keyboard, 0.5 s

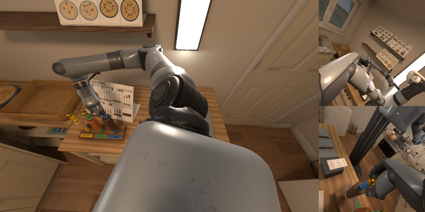R -315 508 349, 0 100 -1, 49 -1 -87, 33, tips 16 22 124, 26 71 124, 6 72 124, -13 40 66. L -206 -1 -314, 55 24 80, 82 1 -57, 96, tips 17 13 122, 29 -106 123, 6 -107 125, -18 -107 121. Base. Head -71 54. Camera 834, 0 81 59, 100 0 0

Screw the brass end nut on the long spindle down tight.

R> d1 s1 e6 x15 thumb 1 10 -2 index 0 -7 0 middle 0 -7 -1
